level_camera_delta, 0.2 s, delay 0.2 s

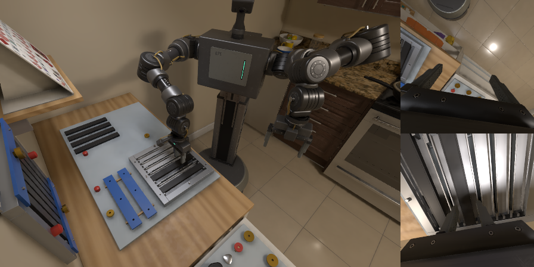R -66 708 625, 0 100 0, -66 0 75, 41. L 320 502 501, 0 100 0, 91 0 -41, 110. Base. Camera 1621, 3 66 75, 100 -4 0

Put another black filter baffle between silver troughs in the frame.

R422481530 L500500500 B500500500
